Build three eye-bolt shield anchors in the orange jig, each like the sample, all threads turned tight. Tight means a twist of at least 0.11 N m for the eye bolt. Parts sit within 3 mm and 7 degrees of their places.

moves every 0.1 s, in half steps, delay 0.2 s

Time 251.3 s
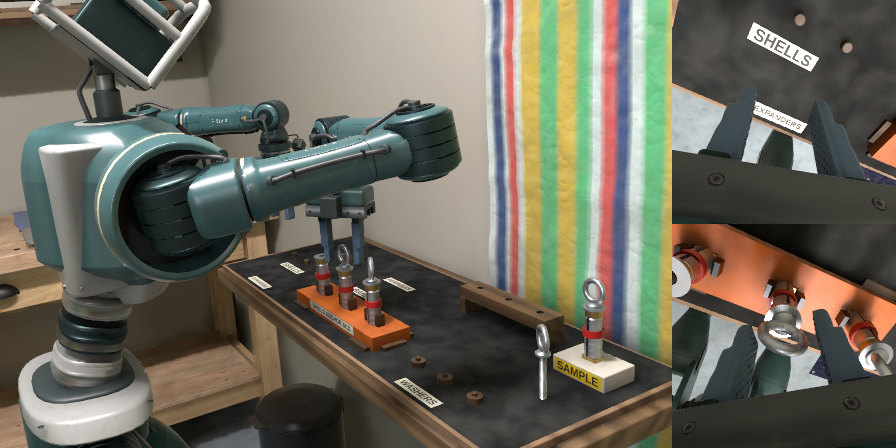C515 R495595533499600500598501478045e525536463 L464592609500600500568500427042e391539629

R500500500500458500500
hold
hold
hold
R500500500500500500462
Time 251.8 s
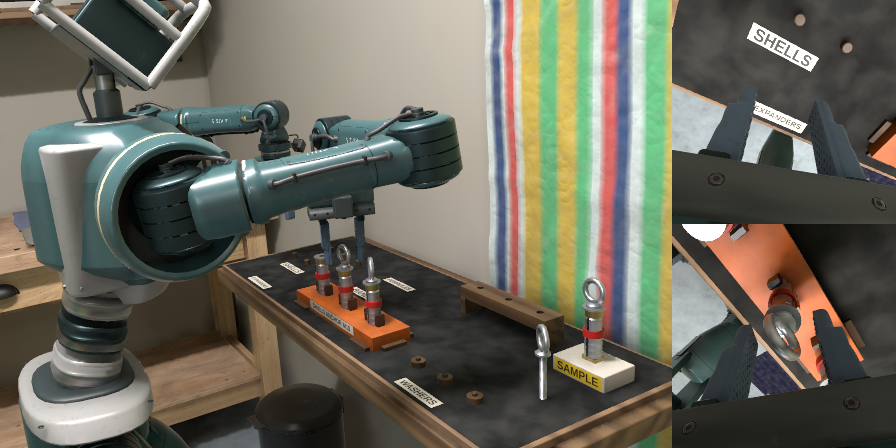C515 R495595533499600500599501513045e525537463 L464592609500600500568500427042e391539629

hold
hold
hold
hold
hold
hold
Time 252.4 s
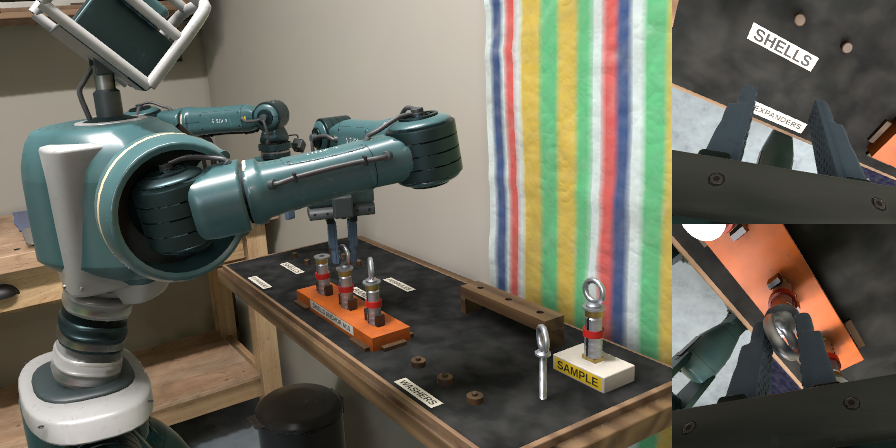C515 R495595533499600500599501513011e525537463 L464592609500600500568500427042e391539629

hold
R500500500500514500500e499488497
R500500500500540500500
R500500500500572500500
R500500500500600500500
